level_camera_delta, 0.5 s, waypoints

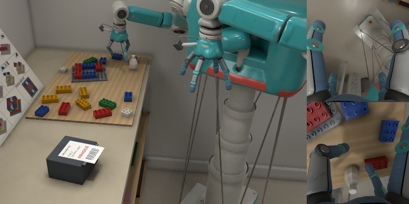R -144 662 1554, -7 99 14, 88 0 48, 44, tips 0 -29 123, 92 0 113, 0 28 123, -96 0 108. L 164 452 892, 0 100 0, -83 0 56, 126, tips 0 73 123, 73 0 123, 0 -73 123, -73 0 123. Base. Camera 1541, 2 51 86, 100 -4 0

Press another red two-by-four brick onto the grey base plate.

R550505535500589500500t500500500i505500495m500500500r500500501 L501499500500500500500 B500500500
